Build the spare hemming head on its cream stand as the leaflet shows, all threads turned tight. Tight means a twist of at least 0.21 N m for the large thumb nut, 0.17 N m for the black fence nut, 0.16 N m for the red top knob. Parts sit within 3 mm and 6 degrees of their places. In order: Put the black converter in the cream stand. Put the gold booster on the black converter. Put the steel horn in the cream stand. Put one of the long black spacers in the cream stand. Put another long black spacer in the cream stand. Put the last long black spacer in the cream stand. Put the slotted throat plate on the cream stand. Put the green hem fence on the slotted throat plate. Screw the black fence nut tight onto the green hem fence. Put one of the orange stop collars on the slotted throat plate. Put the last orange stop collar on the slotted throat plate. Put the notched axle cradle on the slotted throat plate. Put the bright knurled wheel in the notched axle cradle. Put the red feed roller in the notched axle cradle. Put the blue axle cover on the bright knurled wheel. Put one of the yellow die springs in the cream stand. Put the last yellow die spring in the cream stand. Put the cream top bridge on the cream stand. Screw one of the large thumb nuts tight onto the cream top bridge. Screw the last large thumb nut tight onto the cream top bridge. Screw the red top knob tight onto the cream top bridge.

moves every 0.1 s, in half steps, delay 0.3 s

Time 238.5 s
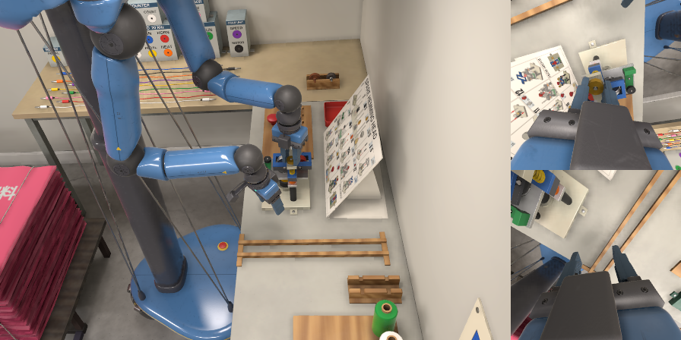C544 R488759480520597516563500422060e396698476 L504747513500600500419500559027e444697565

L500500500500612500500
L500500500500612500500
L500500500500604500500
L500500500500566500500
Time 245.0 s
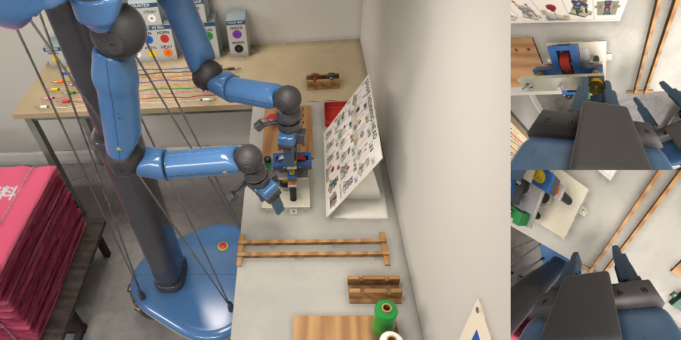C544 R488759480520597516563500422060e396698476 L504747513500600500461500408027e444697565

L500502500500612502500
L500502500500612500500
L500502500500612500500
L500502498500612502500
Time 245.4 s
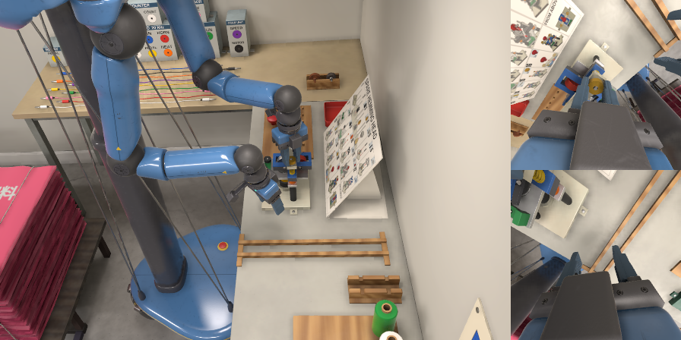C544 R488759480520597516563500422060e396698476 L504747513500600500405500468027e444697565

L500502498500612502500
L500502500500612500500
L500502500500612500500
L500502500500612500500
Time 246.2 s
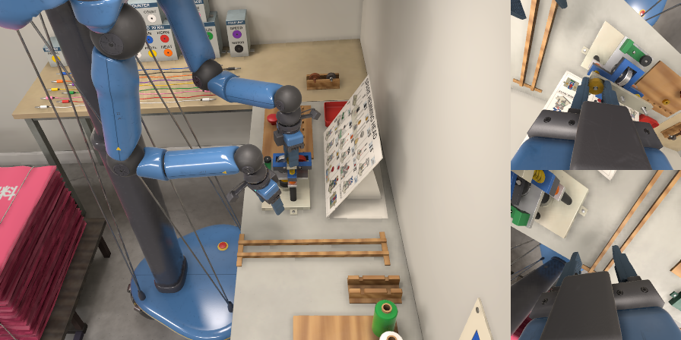C544 R488759480520597516563500422060e396698476 L504747513500600500480500598027e444697565

L498502500500542500500
hold
hold
L500502500500500500510
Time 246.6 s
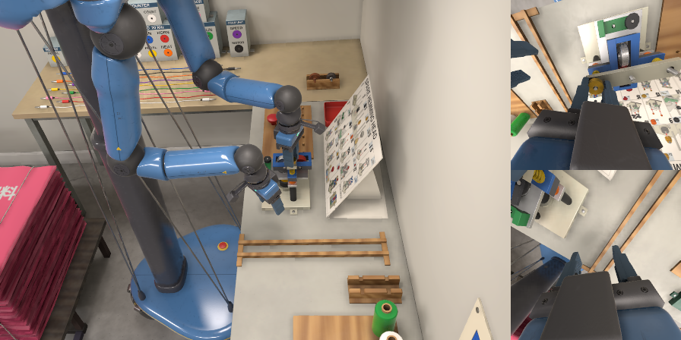C544 R488759480520597516563500422060e396698476 L504747513500600500548500588027e444697565

hold
hold
hold
L500500500500490500500
L498498500500452500500
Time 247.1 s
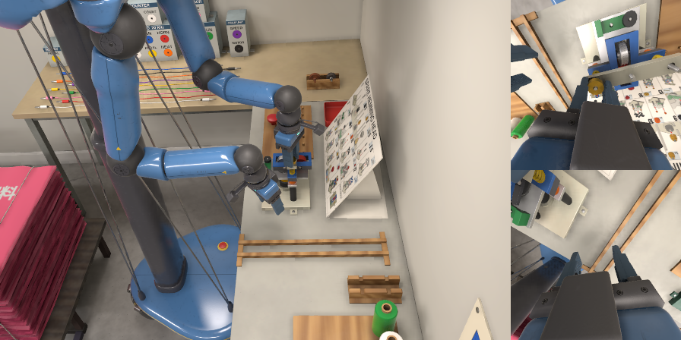C544 R488759480520597516563500422060e396698476 L504747513500600500549500587036e444697565

L498498500500410500500
L500500500500390500500
L500500500500388500500
L500498500500388500500
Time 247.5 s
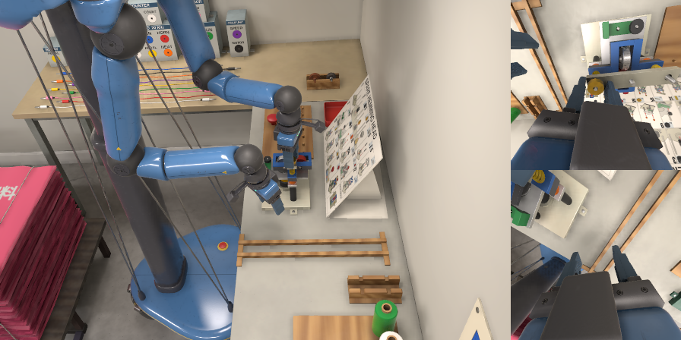C544 R488759480520597516563500422060e396698476 L504748513500600500526500597037e444697565

L500498500500386500500
L500500500500386500500
L500500500500388500500
L500500500500388500500
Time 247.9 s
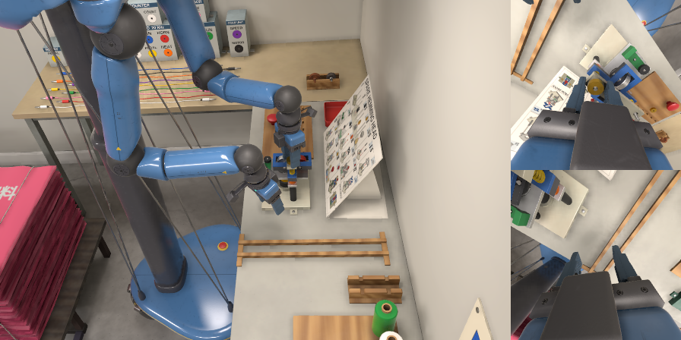C544 R488759480520597516563500422060e396698476 L504747513500600500436500577037e444697565

L500500500500386500500
L500500500500386500500
L500498500500388500500
L500498500500388500500
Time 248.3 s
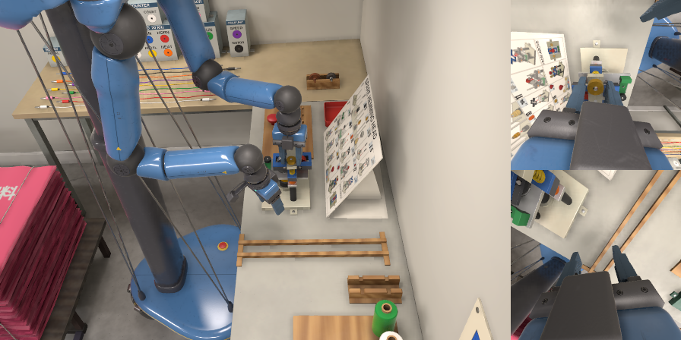C544 R488759480520597516563500422060e396698476 L504748513500600500401500512037e444697565

L500500500500386500500
L500500500500386500500
L500500500500388500500
L500498500500388500500
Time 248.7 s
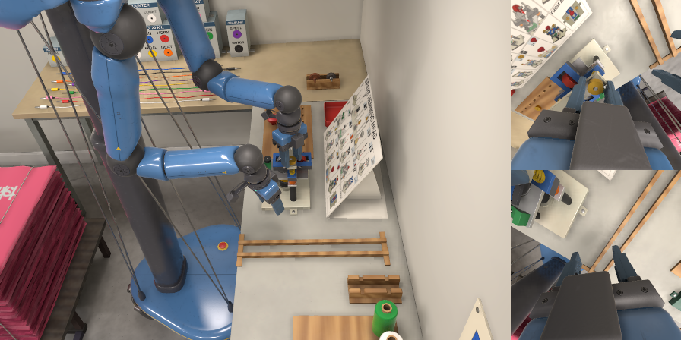C544 R488759480520597516563500422060e396698476 L504747513500600500426500433037e444697565

L500498500500386500500
L500500500500386500500
L500500500500388500500
L500500500500388500500
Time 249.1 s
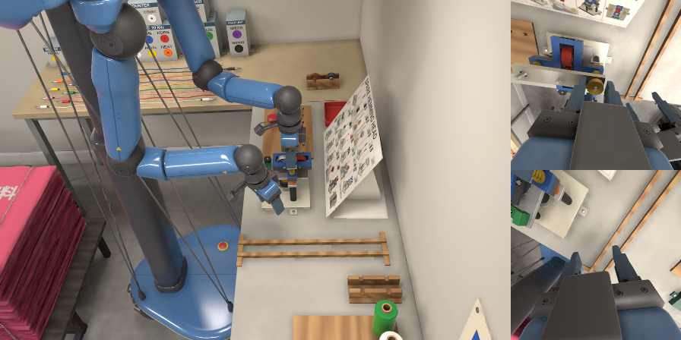C544 R488759480520597516563500422060e396698476 L504747513500600500502500400037e444697565

L500500500500394500500
L500500500500434500500
hold
L498500500500496500500
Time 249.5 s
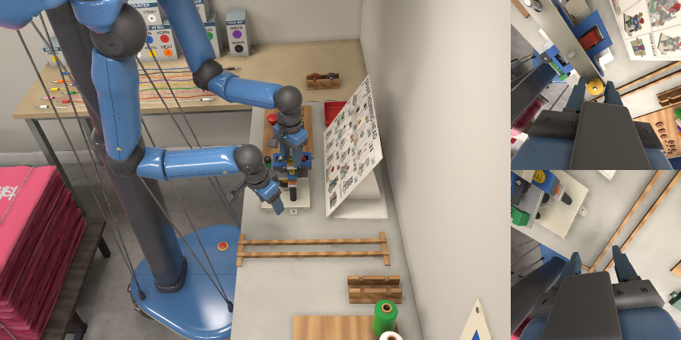C544 R488759480520597516563500422060e396698476 L504747513500600500576500435037e444697565

hold
hold
L500498500500502500478
hold
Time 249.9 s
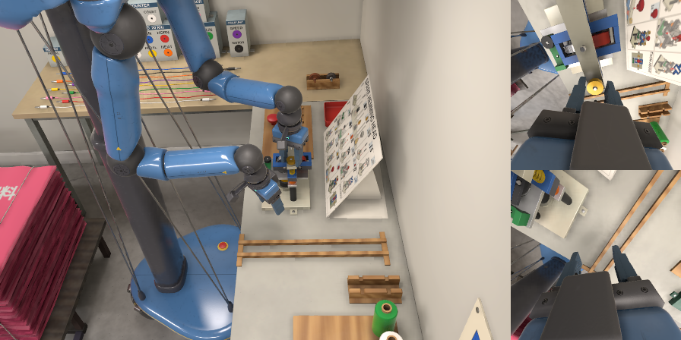C544 R488759480520597516563500422060e396698476 L504748513500600500588500452037e444697565

hold
hold
hold
hold
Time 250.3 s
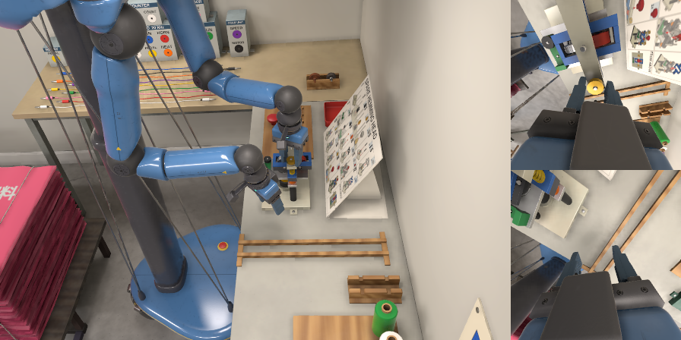C544 R488759480520597516563500422060e396698476 L504747513500600500587500451029e444697565

L502500500500506498500
L502500500500544500500
L502500500498584500500
L502500500498600500500
L502500500500604500500
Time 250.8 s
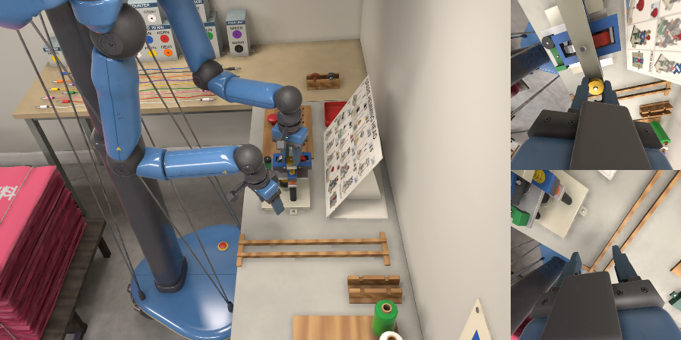C544 R488759480520597516563500422060e396698476 L504747513500600500586501450027e444697565

L502500500500606500500
L502500500498604500500
L502500500498604500500
L502500500498606500500
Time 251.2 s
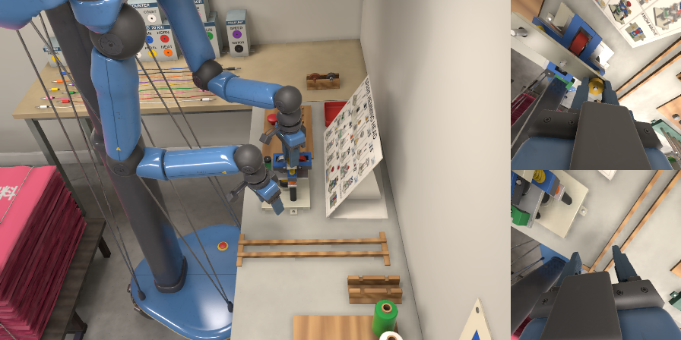C544 R487759480520597516563500422060e396698476 L504747513500600500534501406027e444697565

L502500500498606500500
L502500500498604500500
L502500500500604500500
L502500498500604500500
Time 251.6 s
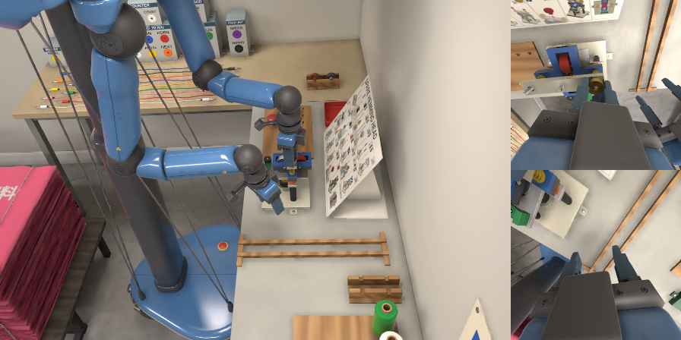C544 R487759480520597516563500422060e396698476 L504747513500600500456500410027e444697565

L502500498500604502500
L500502498500606502500
L500502500500606502500
L500502500500600502500
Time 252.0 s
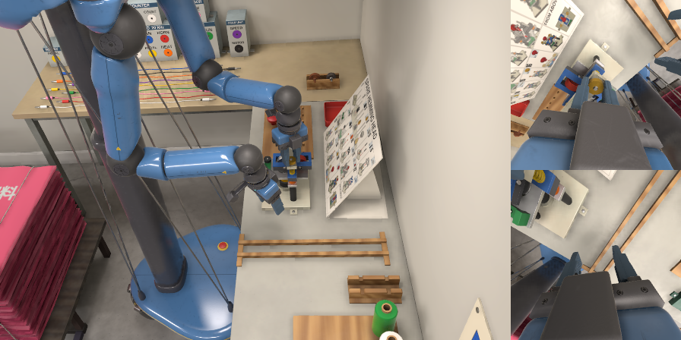C544 R488759480520597516563500422060e396698476 L504747513500600500405501467027e444697565

L500502500500584502500
L500502500500566502500
L500502500500558502500
L500502500500554502500
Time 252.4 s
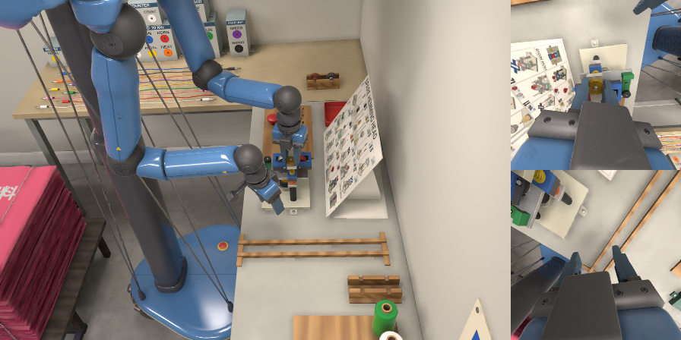C544 R488759480520597516563500422060e396698476 L504748513500600500410500544027e444697565

L500502500500554500500
L500502500500556500500
L500502498500556500500
L500502500500552500500
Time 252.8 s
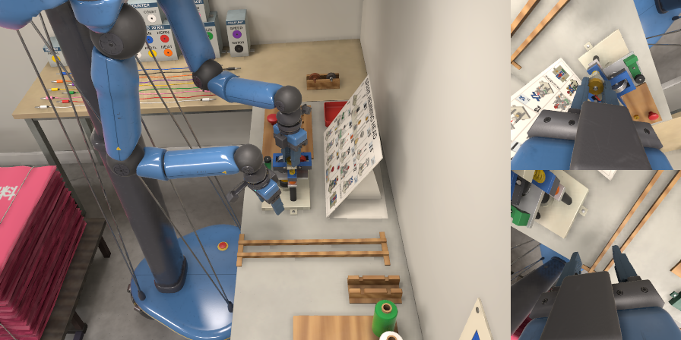C544 R488759480520597516563500422060e396698476 L504748513500600500438500578027e444697565

L500500500500534500500
hold
hold
L500500500500502500514
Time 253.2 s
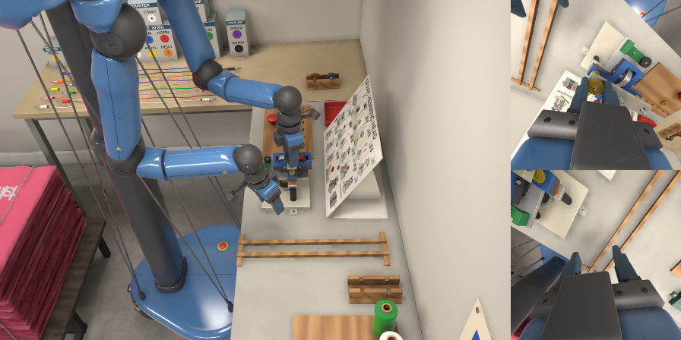C544 R488759480520597516563500422060e396698476 L504748513500600500472500596029e444697565

hold
hold
hold
hold
hold
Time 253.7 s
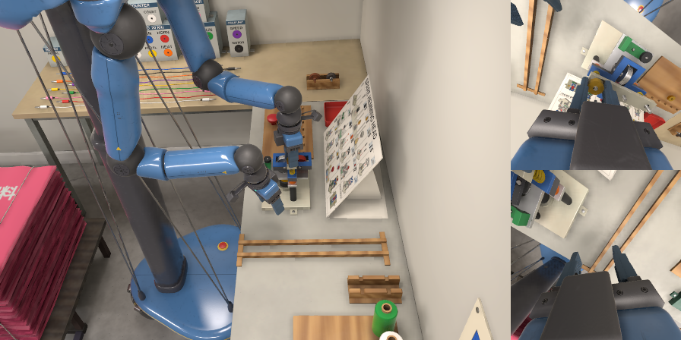C544 R488759480520597516563500422060e396698476 L504748513500600500477500597029e444697565

L500496500
L500476500500496500500
L498454500500490500500
L496450510500474500500
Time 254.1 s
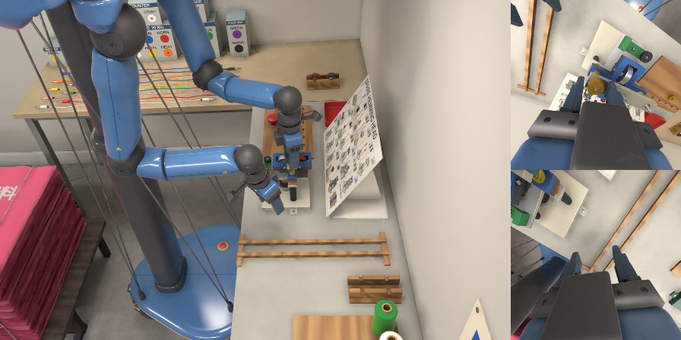C544 R488759480520597516563500422060e396698476 L504748513500600500477500597043e444697565

L493460522500456500500
L490478536500440500500
L486490549500432500500
L484500555500428500500
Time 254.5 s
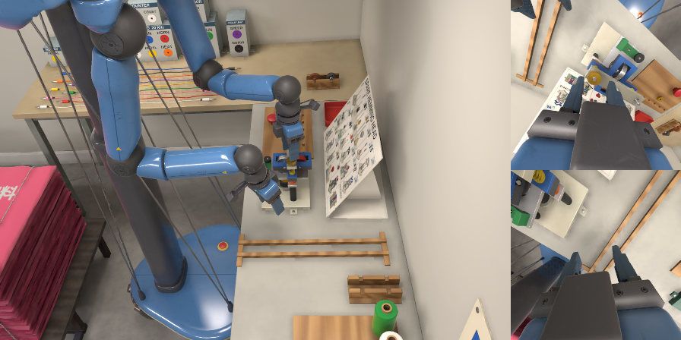C544 R488759480520597516563500422060e396698476 L504739515500600500463500593043e444697565

L482506555500428500500
L482508555500428500500
L484508557500428502500
L484510555500428502500
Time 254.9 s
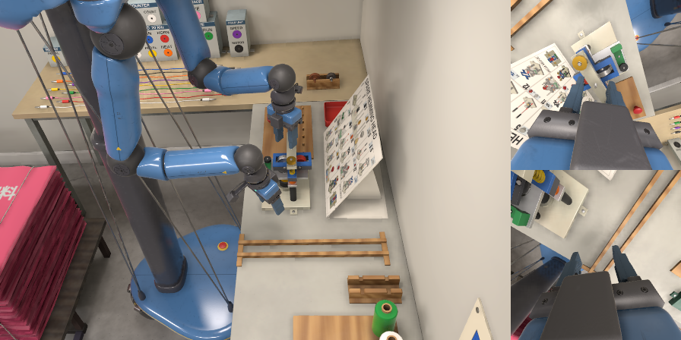C544 R488759480520597516563500422060e396698476 L501737525500600500422501563043e440699571

L484510555502428500500
L484508557502428500500
L482508557500428500500
L482508555500428500500
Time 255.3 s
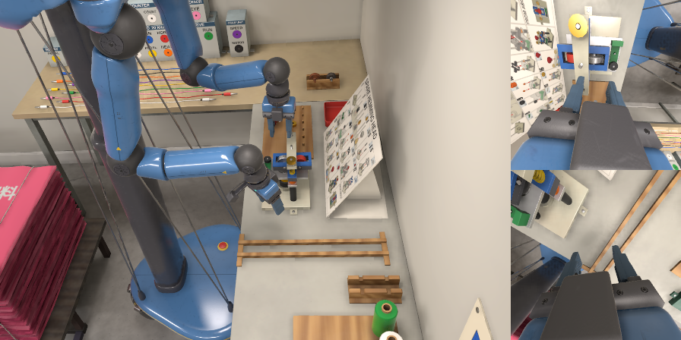C544 R488759480520597516563500422060e396698476 L497739537500600499401500512043e432700578

L484510555502428500500
L486512555502428500500
L488512555500428500500
L494516554500428500500
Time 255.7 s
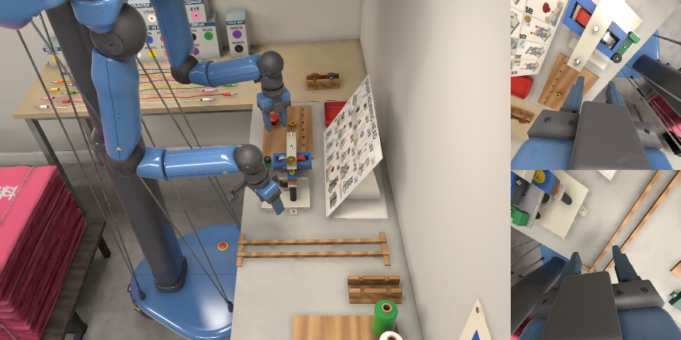C544 R488759480520597516563500422060e396698476 L493741550500600500409500458043e424701583

L500520554502428500500
L504522554502428500500
L508526554500428500500
L514530553500428500500
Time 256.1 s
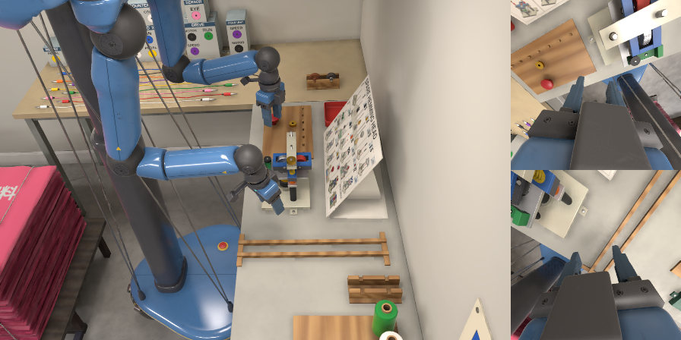C544 R488759480520597516563500422060e396698476 L492744562500600500445500417043e417700585

L518532553500428500500
L520534551502428500500
L522534551502428500500
L522534551502430500500
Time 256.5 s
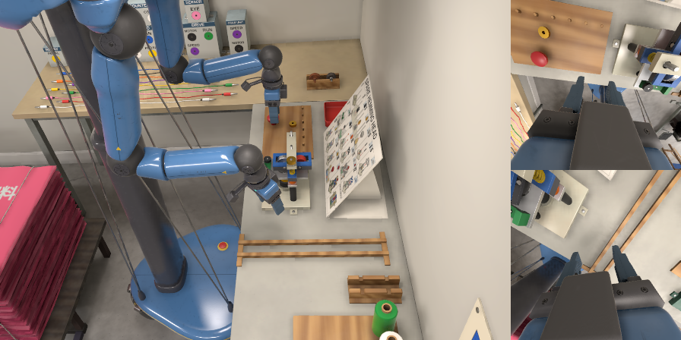C544 R488759480520597516563500422060e396698476 L494751574500600499497499400043e415700583

L522534553500428500500
L522534553500428498500
L522536551502428498500
L522536551502428500500
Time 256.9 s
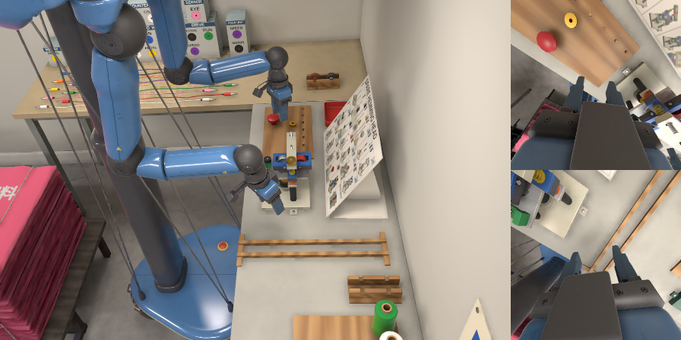C544 R488759480520597516563500422060e396698476 L499758585499600500550500413043e419701582

L522534553500428500500
L522534553500428500500
L520536551502430500500
L520536549502430500500
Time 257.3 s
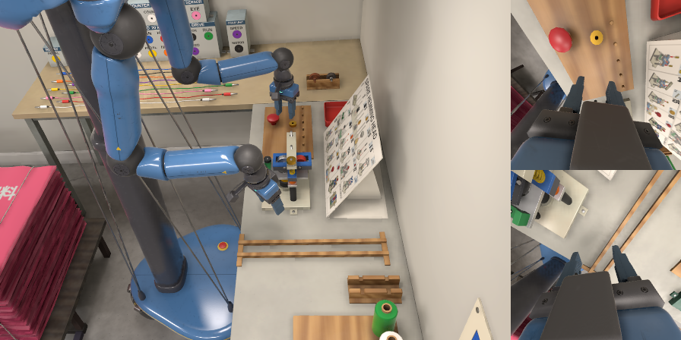C544 R488759480520597516563500422060e396698476 L504766597500600500588500453043e425701582

L520536545500434500500
L513534531500450500500
L507532516502466500500
L502518506502484498500
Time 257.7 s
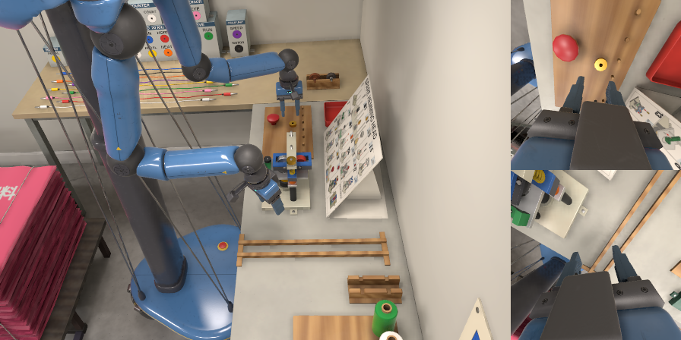C544 R488759480520597516563500422060e396698476 L508775608500600500600500505043e433700584

hold
L498500500500500500500
hold
hold
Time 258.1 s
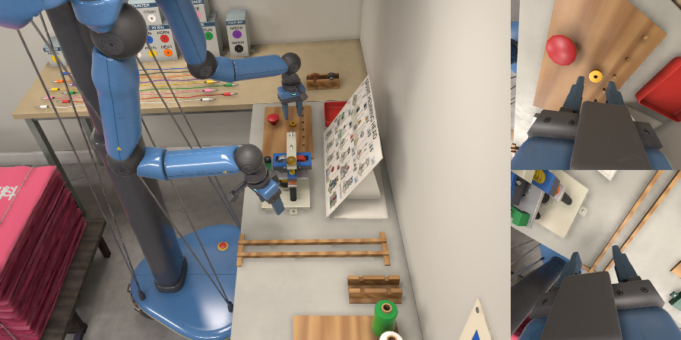C544 R488759480520597516563500422060e396698476 L510780612500600500597500526043e437700586

L502514500
L502528500500502500500
L500536500
L500536500
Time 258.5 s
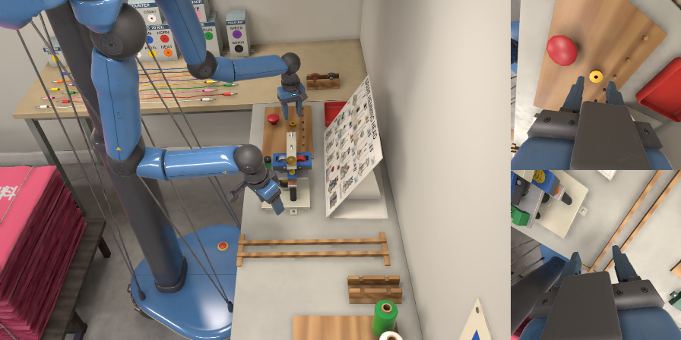C544 R488759480520597516563500422060e396698476 L510781612500600500597500526043e437700586

L498532500
L500524500
L500512500
hold
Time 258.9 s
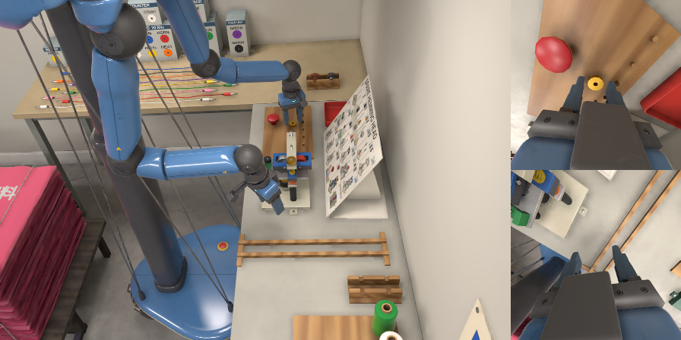C544 R488759480520597516563500422060e396698476 L510789612500600500597500525043e440699587

hold
hold
L500500500500500500474
hold
hold
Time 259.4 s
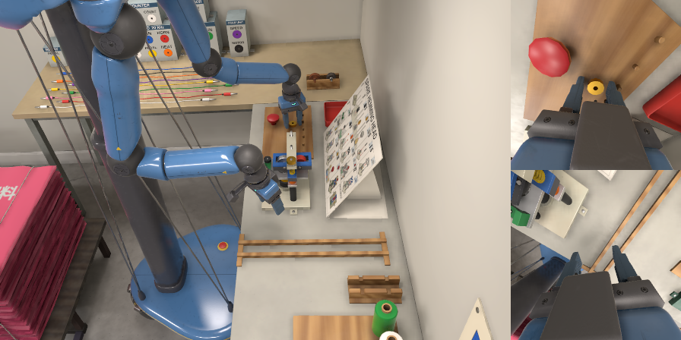C544 R488759480520597516563500422060e396698476 L510791612500600500597500525043e441699588

hold
hold
hold
hold
hold
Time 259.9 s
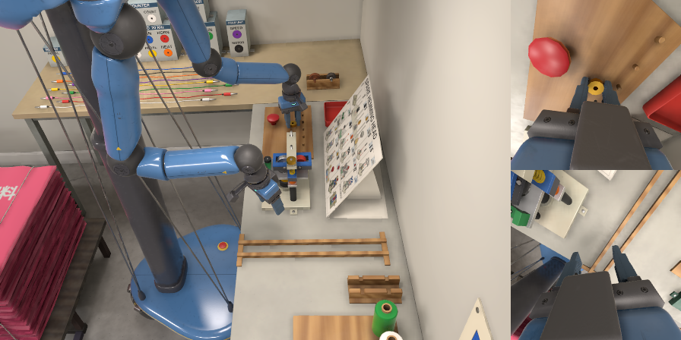C544 R488759480520597516563500422060e396698476 L510791612500600500597500525028e441699588

L500490498
L500476492500498500500
L497462480500494500500
L497454466500492500500
L494446450500490500500
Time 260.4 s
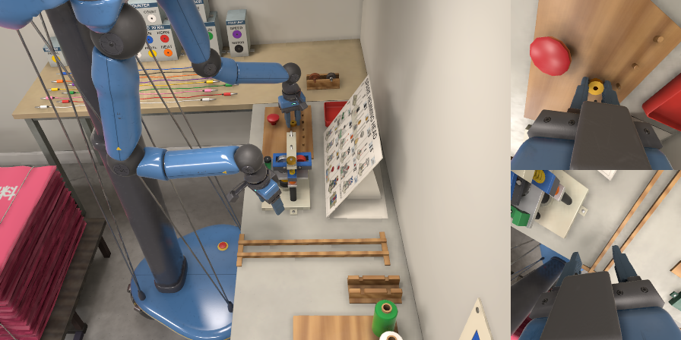C544 R488759480520597516563500422060e396698476 L510790611500600500597500525028e441699588

L493434438500486500500
L493426430500484500500
L493424428500484500500
L493428428498484500500
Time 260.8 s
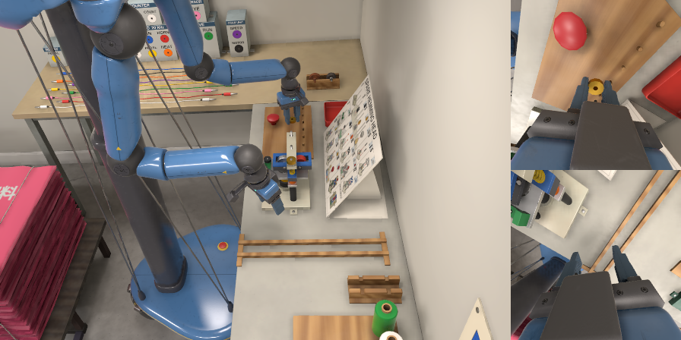C544 R488759480520597516563500422060e396698476 L509779603500600500595500532028e435700585

L493430424498482502500
L493434420498480502500
L494438416500482500500
L492444414500482500500
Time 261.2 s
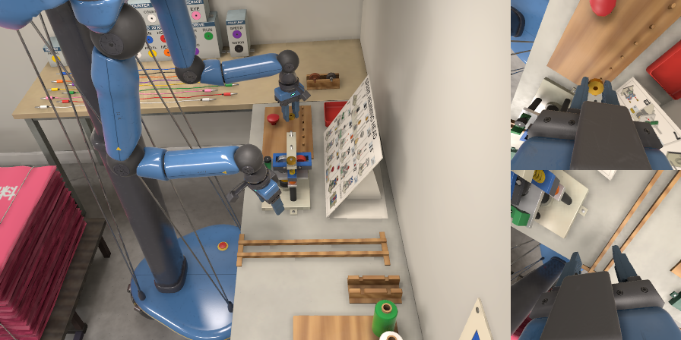C544 R488759480520597516563500422060e396698476 L507762587501600500590499544028e428701582

L492450410498480500500
L492454408498478500500
L494458408498480500500
L495468422500484502500
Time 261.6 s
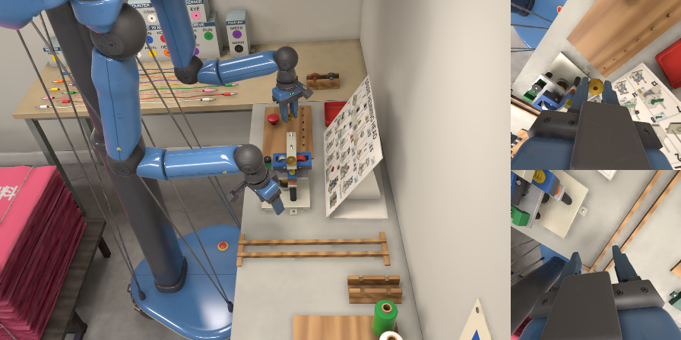C544 R488759480520597516563500422060e396698476 L505749568501600501583499556028e427701582

L496482446500488502500
L499492470498492500500
L499498488
hold
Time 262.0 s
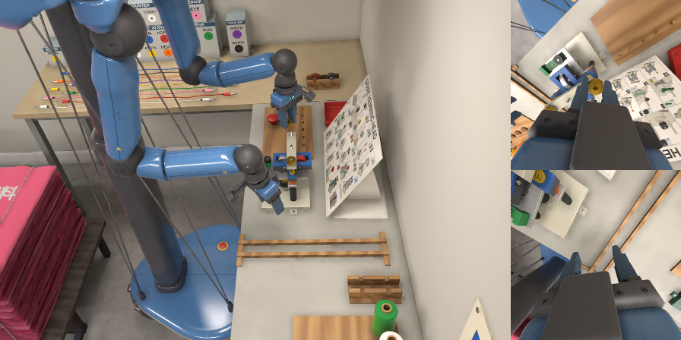C544 R488759480520597516563500422060e396698476 L504741551500600501574499567028e431701580

hold
hold
L506500492
L511500487
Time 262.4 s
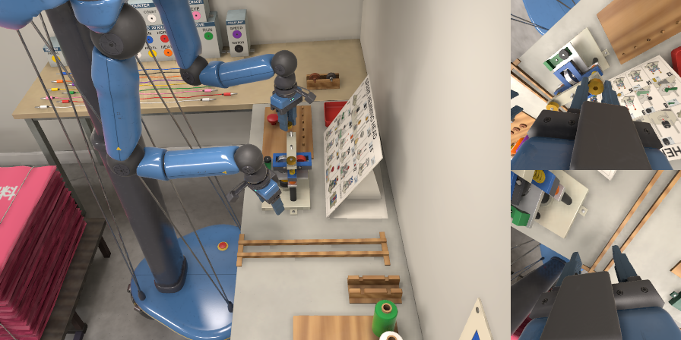C544 R488759480520597516563500422060e396698476 L504741548500600500573500569028e432700579

L513502487
L510506492
L504506496
L500506500
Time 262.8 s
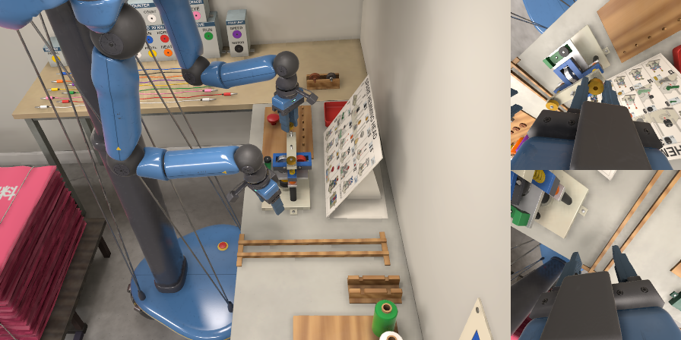C544 R488759480520597516563500422060e396698476 L505741546500600500573500569028e434700578

L498510500
L500510500
L500506500
hold
